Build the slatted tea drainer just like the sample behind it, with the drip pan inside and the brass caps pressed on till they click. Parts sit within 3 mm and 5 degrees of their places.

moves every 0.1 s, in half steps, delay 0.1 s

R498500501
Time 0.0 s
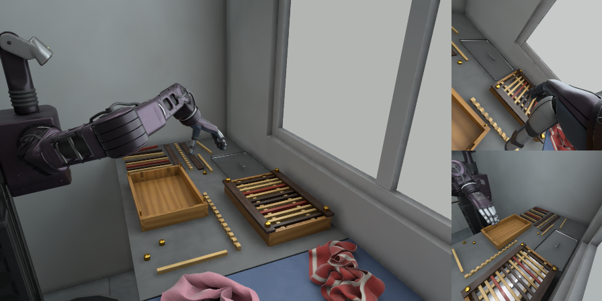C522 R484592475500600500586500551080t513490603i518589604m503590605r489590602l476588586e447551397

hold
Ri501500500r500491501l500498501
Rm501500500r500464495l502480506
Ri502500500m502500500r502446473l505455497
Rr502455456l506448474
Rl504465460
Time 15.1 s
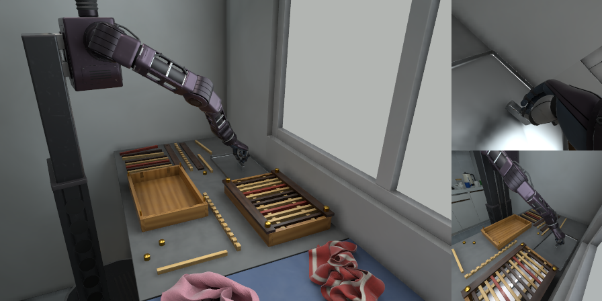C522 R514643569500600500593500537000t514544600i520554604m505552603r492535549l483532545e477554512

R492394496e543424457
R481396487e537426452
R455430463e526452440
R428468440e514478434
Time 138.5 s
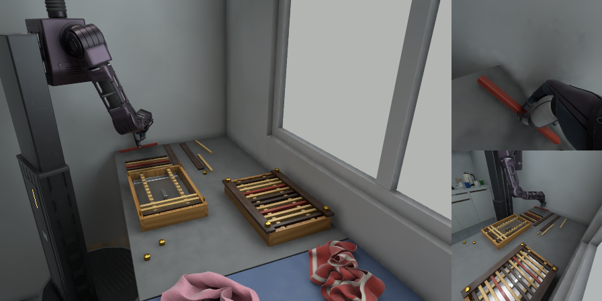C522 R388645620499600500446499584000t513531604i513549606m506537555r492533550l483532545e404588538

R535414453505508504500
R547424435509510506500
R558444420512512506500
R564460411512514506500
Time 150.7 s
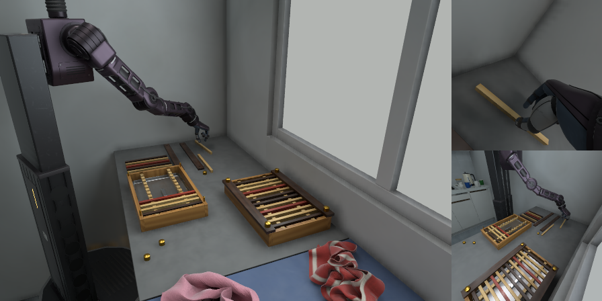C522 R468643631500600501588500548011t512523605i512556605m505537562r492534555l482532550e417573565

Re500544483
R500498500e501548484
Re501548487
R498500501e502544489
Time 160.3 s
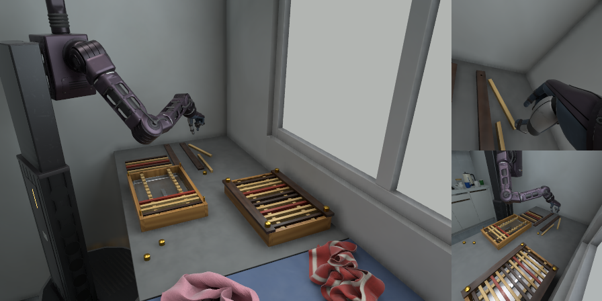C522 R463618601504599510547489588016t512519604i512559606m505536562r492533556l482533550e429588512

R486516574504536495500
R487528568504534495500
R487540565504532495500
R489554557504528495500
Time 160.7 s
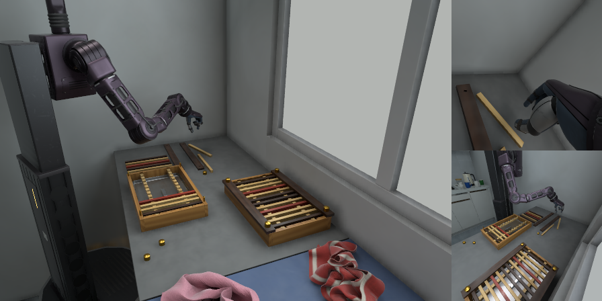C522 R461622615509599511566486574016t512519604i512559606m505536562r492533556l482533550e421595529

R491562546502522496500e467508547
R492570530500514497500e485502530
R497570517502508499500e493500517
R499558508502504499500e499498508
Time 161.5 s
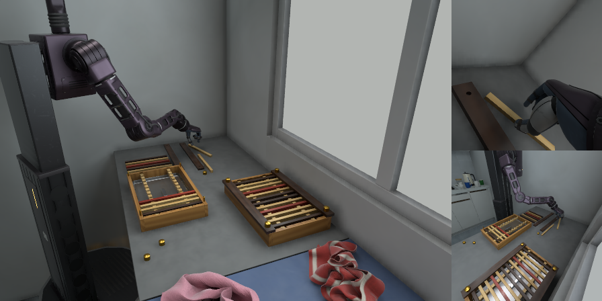C522 R460643624513599511576483563016t512519604i512559606m505536562r492533556l482533550e415596540

hold
R498508501
R501520502500502500500
R502526503
R502526503
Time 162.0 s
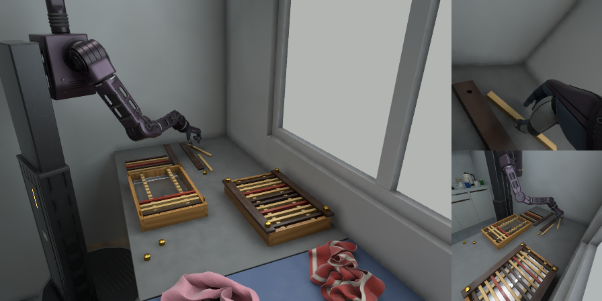C522 R460645624513599511576483563016t512519604i512559606m505536562r492533556l482533550e415596541

R502524503
R501522502
R500512503
hold
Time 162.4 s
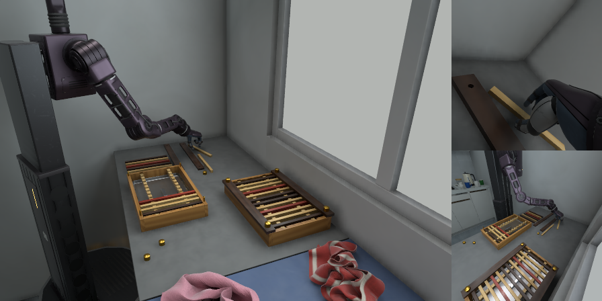C522 R461650625513599511576483562016t512519604i512559606m505536562r492533556l482533550e414596543

hold
Rt501506500i501493500
hold
Ri500493499
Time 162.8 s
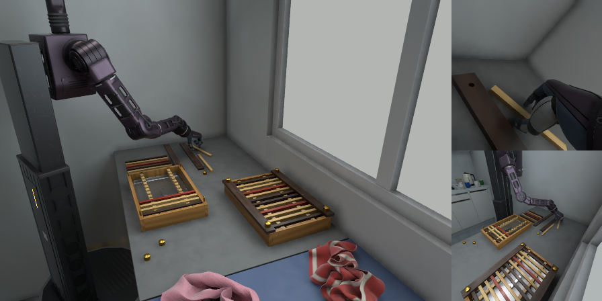C522 R461650625513599511576483562012t512521605i513557606m505536562r492533556l482533550e414596543

Rt500504500i500493499
Rt500504500i500494500
Rt500504500
Rt500501499i500499499
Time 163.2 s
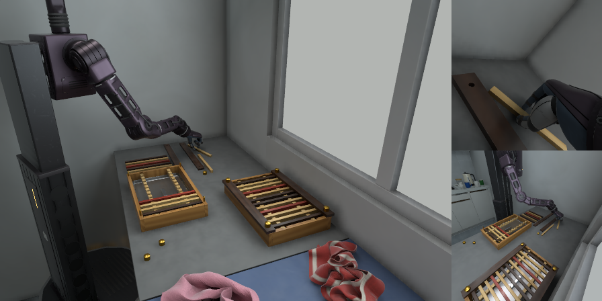C522 R461650625513599511576483562004t513526605i513550606m505536562r492533556l482533550e414596543

Rt500506498i501494497m500500499r500500499l500500499
Rt501510497i502490496m500500497r500500497l501500498
Rt501512496i502489496
Rm500500497l501500498
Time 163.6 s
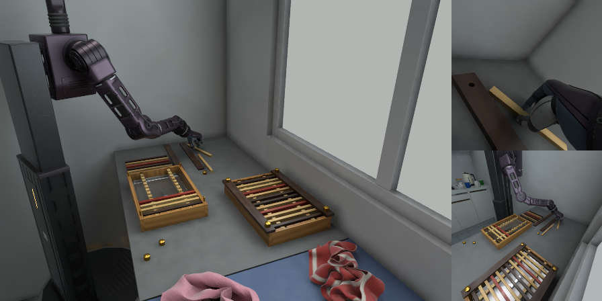C522 R461650625513599511576483562003t513527604i513549605m505536560r492533554l482533549e414596543

Rt501512496m500500497r500500498l501500498
Rt501511497r500500498
Rm500500497r500500498l500500498
hold
Rm500500497r500500498l500500498
Rl501499500
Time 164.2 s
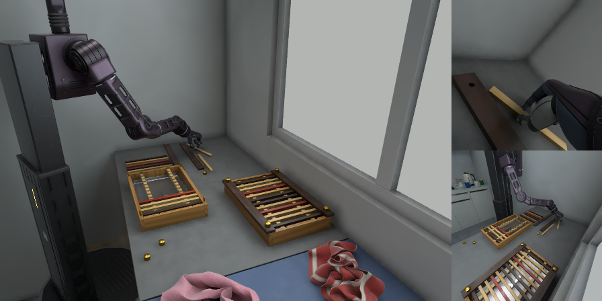C522 R461650625513599511576483562002t513527604i514549605m505536555r492533551l482533546e414596543

Rm500500499
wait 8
R498480501
R497458500
R499426496497496502500
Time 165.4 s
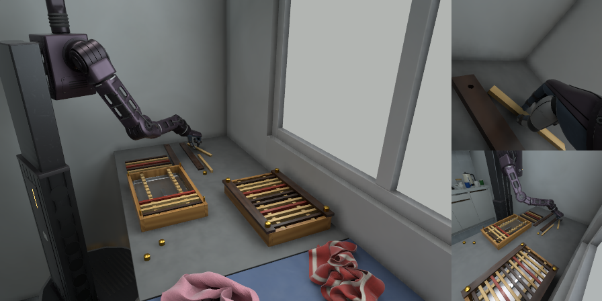C522 R461648625513599511576483562003t513527604i514549605m505536554r492533550l483532546e414596543

R499408488495494506500
R503404476488486511500
R502418464481478518500
R503442459478474521500
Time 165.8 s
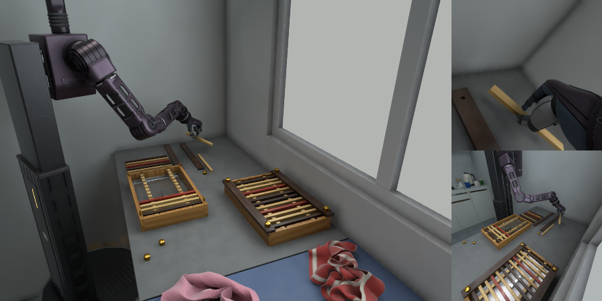C522 R461631621508600506573490568002t513527604i514549605m505536554r492533550l483532546e419595539

R502464457476472522500
R502482457475472520500e556464482
R502490457472472520500e561454482
R502496457471474518500e563446482
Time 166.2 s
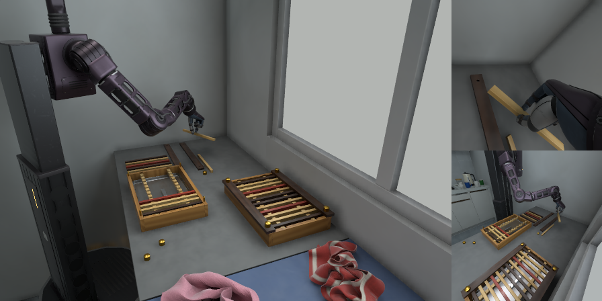C522 R461625613494599490559511580002t513527604i514549605m505536554r492533550l483532546e430589534

R502498457472474515500e557444487
R500500456472474515500e549450493
R500500458470474514500e540454498
R498500460472474512500e540452501
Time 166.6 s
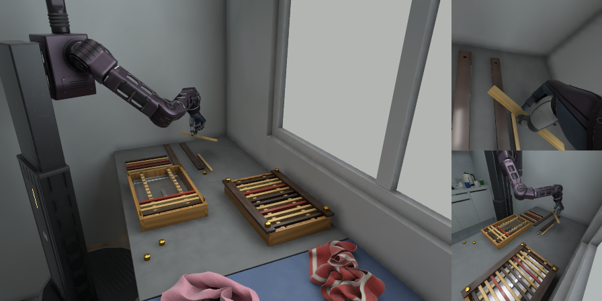C522 R461625603487594469541533585002t513527604i514549605m505536554r492533550l483532546e441578532

R498500462473476510500e538446502
R499500464474478508500e535446505
R500500466476480507500e529452509
R500500473481484504500e522462507
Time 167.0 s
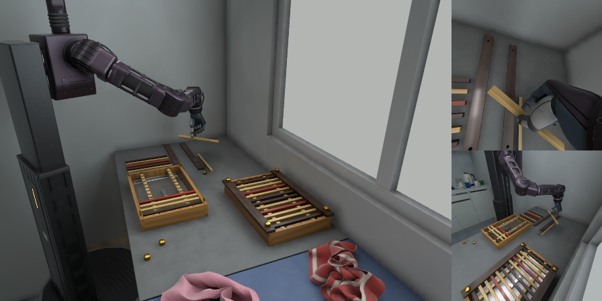C522 R461625595487586451524551583002t513527604i514549605m505536554r492533550l483532546e448568532

R499500481485488503500e515472507
R498500490e508484504
hold
hold
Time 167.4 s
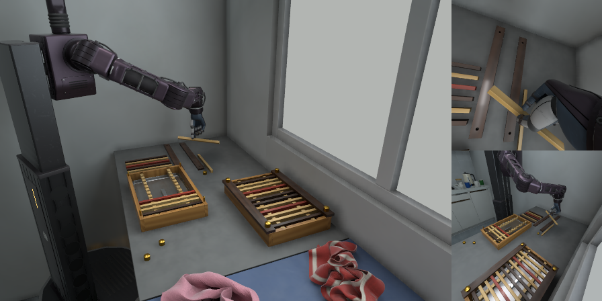C522 R461625591489581443517558579002t513527604i514549605m505536554r492533550l483532546e452563533

hold
B500500505
B500500518
B500500536
R497498502 B500500552
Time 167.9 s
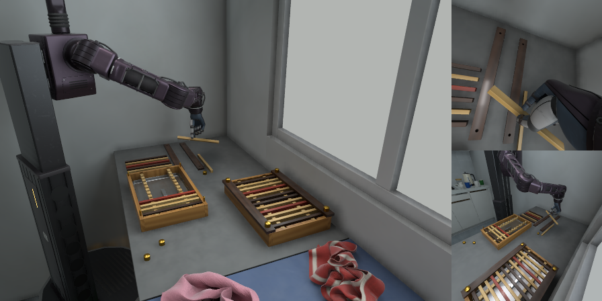C522 R460625593490581443516558580002t513527604i514549605m505536554r492533550l483532546e452562536

B500500560
B500500561
B500500554
B500500540
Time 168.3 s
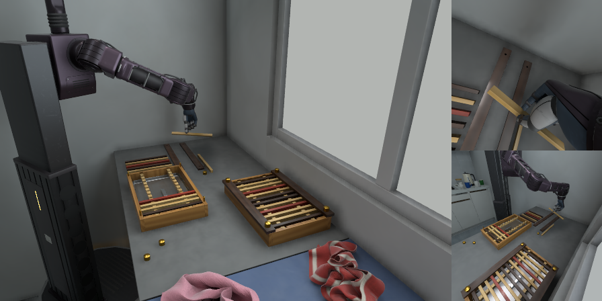C522 R450625613500581442502558581002t513527604i514549605m505536554r492533550l483532546e451562554

B500500522
hold
hold
hold
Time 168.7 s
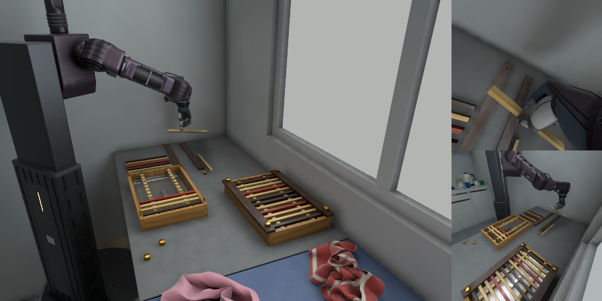C522 R444625621505581442496558581002t513527604i514549605m505536554r492533550l483532546e450562563

hold
hold
hold
R497500500
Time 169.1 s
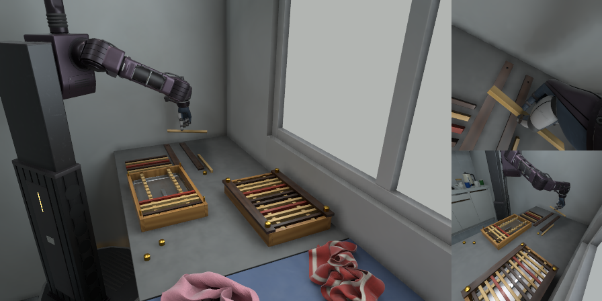C522 R444625621505581442496558581002t513527604i514549605m505536554r492533550l483532546e450562562

Re496492501
Re492484503
Re491478504
Re489478505
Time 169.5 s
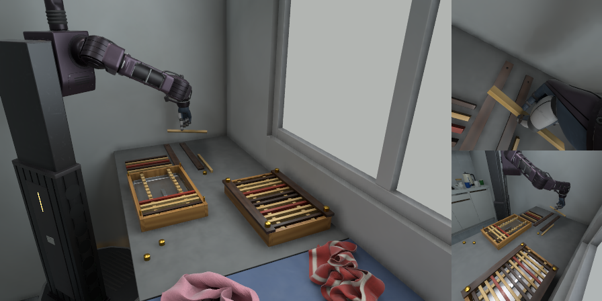C522 R444625621504581442496558581002t513527604i514549605m505536554r492533550l483532546e449561563

Re488478504
R499500498e490478502
Re491482504
R497498500
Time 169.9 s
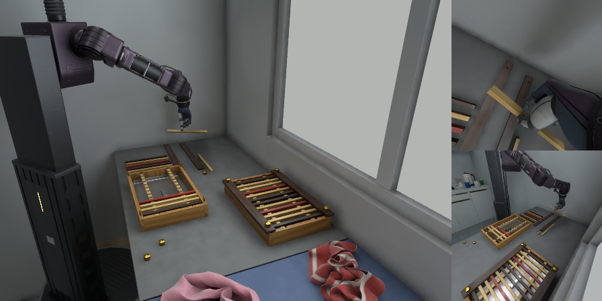C522 R444625621505581442496558581002t513527604i514549605m505536554r492533550l483532546e447557564

Re497492500
hold
hold
hold
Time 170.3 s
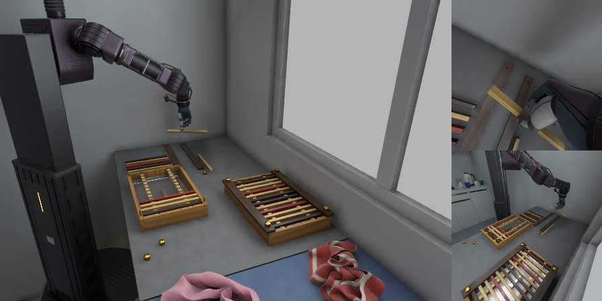C522 R444625621505581442496558581002t513527604i514549605m505536554r492533550l483532546e446555564

hold
R497496495496496498500
R496496491492492499500e503490508
R499498478483484497500e505482514
R504500468476480497500e505478518
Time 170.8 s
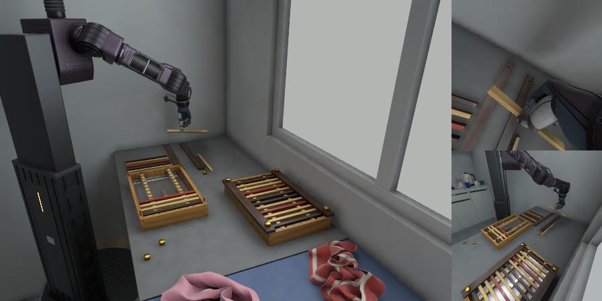C522 R444624620507580440495560580002t513527604i514549605m505536554r492533550l483532546e446554565

R507504461472476495500e502480520
R507510461471476494500e497484524
R505528462473476492500e489492530
R504550468475480493500e480502534
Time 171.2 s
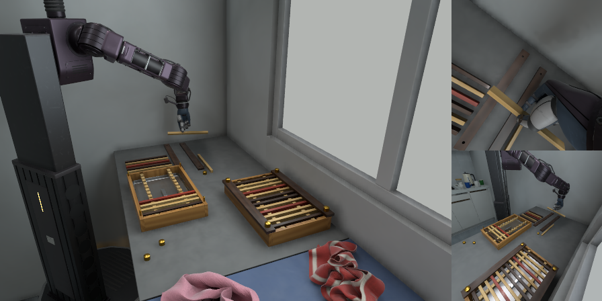C522 R446625613518568429485573566002t513527604i514549605m505536554r492533550l483532546e447550569

R503566476484484494500e470512538
R502570486489490495500e461524535
R500560493
R498546497
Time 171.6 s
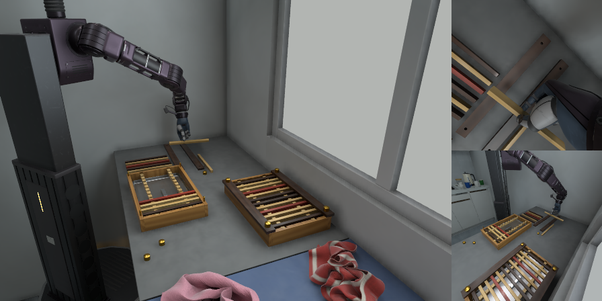C522 R448637607529558424481582554002t513527604i514549605m505536554r492533550l483532546e441552576

R497526500
hold
hold
R499498498
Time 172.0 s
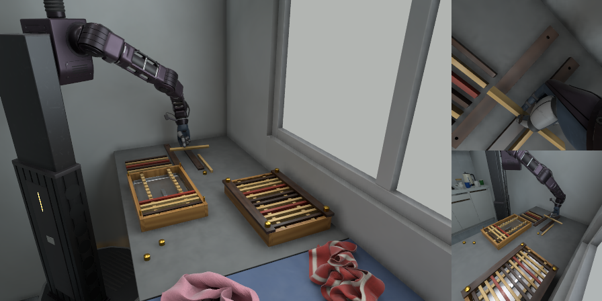C522 R448643607530557423481582554002t513527604i514549605m505536554r492533550l483532546e437557578

hold
hold
hold
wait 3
R497504500502500499500
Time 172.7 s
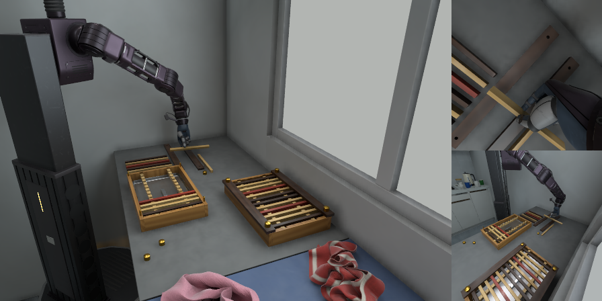C522 R448643607530557423482582554002t513527604i514549605m505536554r492533550l483532546e437557578

R498508497505498497500
R498512497505498497500
R498512497505498497500
R496514498505498497500
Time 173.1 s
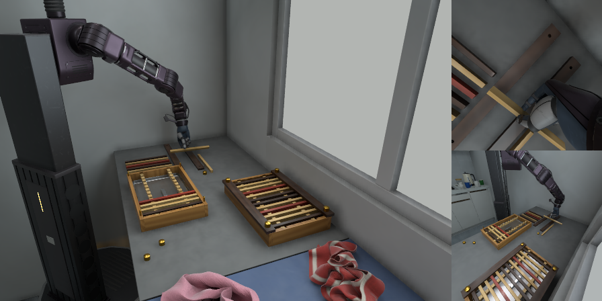C522 R448645607531558425482581556002t513527604i514549605m505536554r492533550l483532546e437557577

R497514500505498497500
R499512498
R499510498
hold
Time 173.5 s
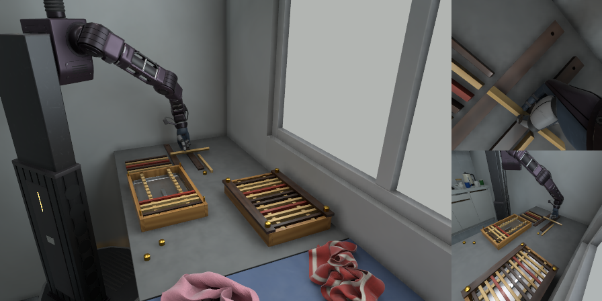C522 R448648607533560427483580558002t513527604i514549605m505536554r492533550l483532546e436558577

R497502500
hold
hold
Rt501500500i499502500l499500500
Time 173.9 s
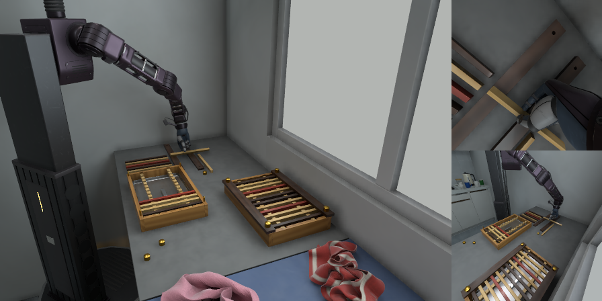C522 R448648607533560427483580558003t513527604i514549605m505536554r492533550l483532546e436559577

Rt501500500
Rt500501500i500502500
Rt500501500i500502500
Ri500502500l501500500
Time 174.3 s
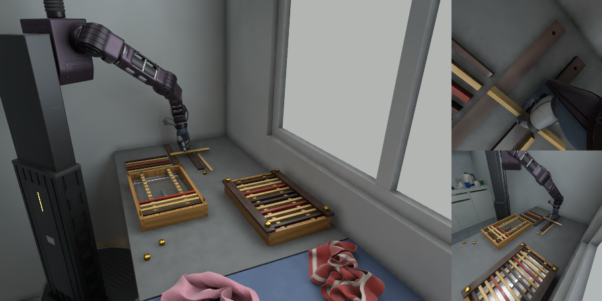C522 R448648607533560427483580558005t513526605i513551605m505536554r492533550l482532546e436559577

Ri500502500
Ri499502500
Ri499502500
hold
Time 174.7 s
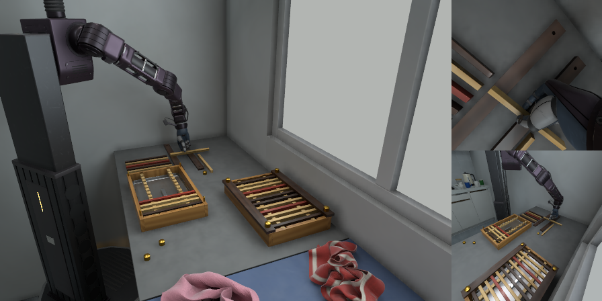C522 R448648607533560427483580558006t513527605i513553605m505536554r492533550l483532546e436559577

Ri500501500
hold
hold
hold
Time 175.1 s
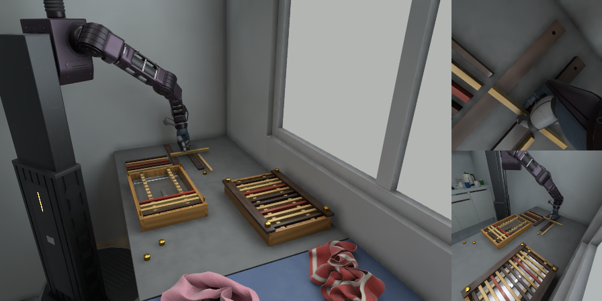C522 R448648607533560427483580558006t513527604i513555605m505536554r492533550l483532546e436559577

hold
R496496505
R496490508
R495476506
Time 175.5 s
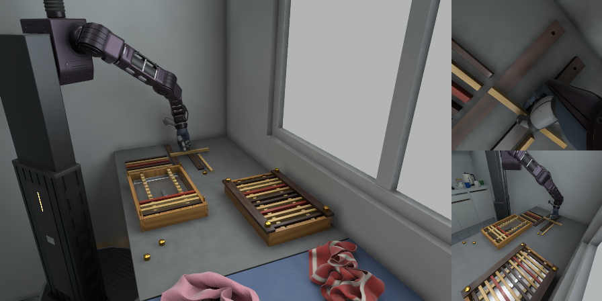C522 R448648607533560427483580558006t513527604i513555605m505536554r492533550l483532546e435559577

R497466502i502501500
R499464498510500503500
R499468498517500507500
R498476497524502510500i502500500
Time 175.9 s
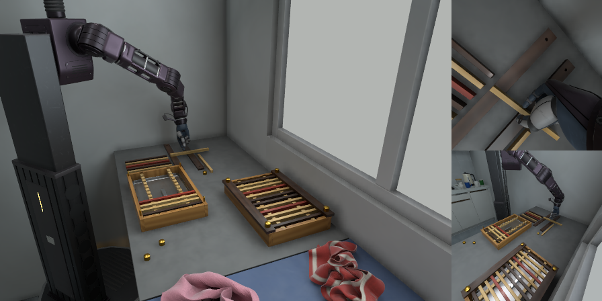C522 R447642608532563429482578561006t513527604i514555605m505536554r492533550l483532546e440556575

R499482496528502512500
R499486496529502514500
R499486496531502512500i502500500
R499488496529502514500e529482450
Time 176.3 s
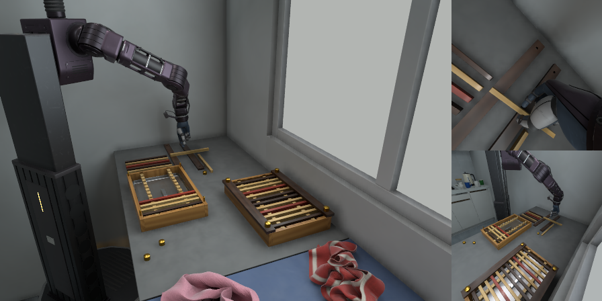C522 R447639608526577442477563574006t513527604i516555605m505536554r492533550l483532546e448552565

R499488496528502512500
R499490498522502511500
R499494498517502507500
hold
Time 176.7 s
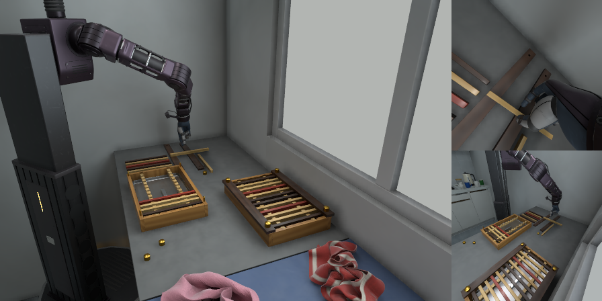C522 R447638608519588457474547584006t513527604i518555605m505536554r492533550l483532546e453549555

R497498500
hold
hold
hold
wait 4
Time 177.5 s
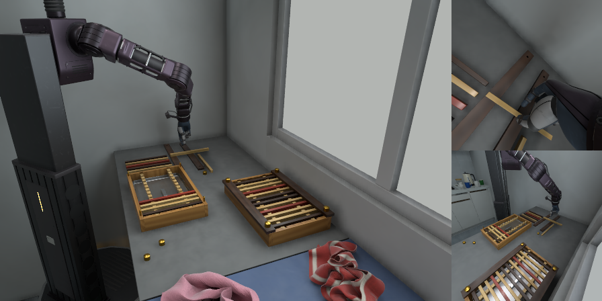C522 R447638608518589459474545585006t513527604i518555605m505536554r492533550l483532546e453548553

hold
R500486500503498500500t500494500i497502500m500500508r499501505l500501504
R502476499507498503500
R508474497515496507500i497502500
R510480498522496511500i497501500r500500502
R515486497528494515500l500500501
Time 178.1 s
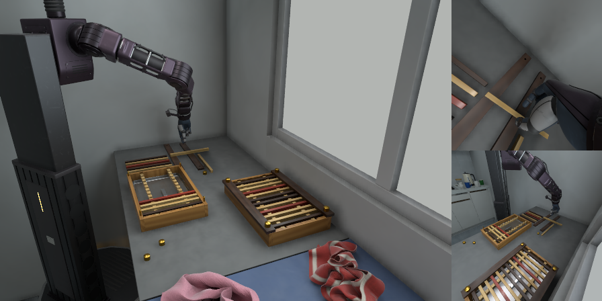C522 R448634608517591463472540587012t513522604i515557605m505536562r491534554l482533549e455546550

R515492497530494515500
R516498498530494515500
R516504498529494514500
R516516498528494515500
